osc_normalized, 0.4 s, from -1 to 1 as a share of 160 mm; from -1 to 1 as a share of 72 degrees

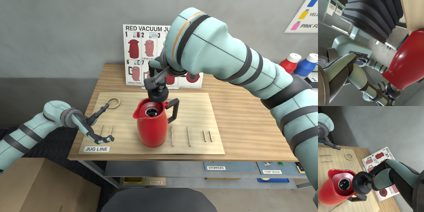R 398 4 1136, 3 1 -100, 90 44 3, 6, tips 12 30 104, 17 48 106, 2 48 105. L 345 153 1042, 29 -93 21, 95 30 3, 81, tips 13 22 96, 18 -101 97, 3 -101 98. Base. Head 0 48. Camera 108 1 1420, 61 0 -79, 0 -100 0

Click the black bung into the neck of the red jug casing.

[-0.104, 0.124, -0.073, -0.002, -0.002, 0.102, 1.00, 0.000, 0.000, 0.000, 0.000, 0.000, 0.000, 0.000, 0.000, 0.000, 0.000, 0.000, 0.000, 0.000, 0.000, 0.000, -1.00, 0.000, 0.000, 0.000, 0.000, 0.000, 0.000, 0.000, 0.000, 0.000, 0.000, 0.000, 0.000, 0.000, 0.000]
